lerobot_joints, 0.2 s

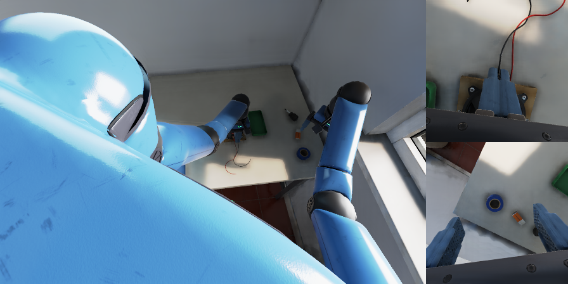R joints -22 39 71 0 -109 22, 604 -1 283, 0 0 -100, 0 100 0, 94. L joints 12 26 46 10 -85 35, 512 267 42, -18 -21 -96, -75 66 0, 3. Torso joints 832. Camera 75 39 938, 34 31 -89, 67 -74 0
{"right_j1.pos": -22.4, "right_j2.pos": 38.8, "right_j3.pos": 70.5, "right_j4.pos": 0.0, "right_j5.pos": -109.3, "right_j6.pos": 22.4, "right_grip.pos": 100, "left_j1.pos": 11.9, "left_j2.pos": 26.2, "left_j3.pos": 46.0, "left_j4.pos": 9.6, "left_j5.pos": -85.4, "left_j6.pos": 34.9, "left_grip.pos": 3, "t1.pos": 831.7}

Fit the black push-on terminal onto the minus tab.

{"right_j1.pos": -22.4, "right_j2.pos": 38.6, "right_j3.pos": 70.9, "right_j4.pos": 0.0, "right_j5.pos": -109.5, "right_j6.pos": 22.4, "right_grip.pos": 100, "left_j1.pos": 11.3, "left_j2.pos": 24.3, "left_j3.pos": 49.9, "left_j4.pos": 9.0, "left_j5.pos": -86.1, "left_j6.pos": 35.8, "left_grip.pos": 0, "t1.pos": 831.8}
